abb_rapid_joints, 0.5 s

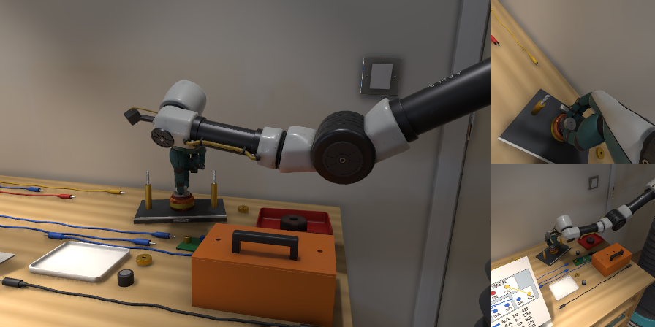R joints 52 23 48 -20 -85 70, 571 -552 886, 0 0 -100, 7 -100 0, 22, tips 16 28 124, 24 65 126, 6 65 126, -10 42 56, -22 42 51. Torso joints 322. Base. Camera 454 262 1138, -3 -97 -23, -100 3 3
MoveAbsJ [51.8,22.9,47.9,-19.8,-85.4,69.6], vmax, fine, tool0;
g_MoveTo 22.2;
Set_thumb [15.6,27.6,124.3];
Set_index [24.1,64.6,125.7];
Set_middle [6.5,65.1,125.5];
Set_ring [-10.3,42.1,56.4];
Set_little [-21.9,41.9,50.7];
Set_torso [321.8];
Set_base [0.0,0.0,0.0];

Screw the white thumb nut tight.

MoveAbsJ [36.9,36.0,70.7,19.6,-72.1,17.8], vmax, fine, tool0;
g_MoveTo 28.0;
Set_thumb [15.4,24.8,124.3];
Set_index [24.0,68.4,125.7];
Set_middle [7.2,67.9,125.6];
Set_ring [-10.3,39.9,60.8];
Set_little [-21.4,39.7,55.3];
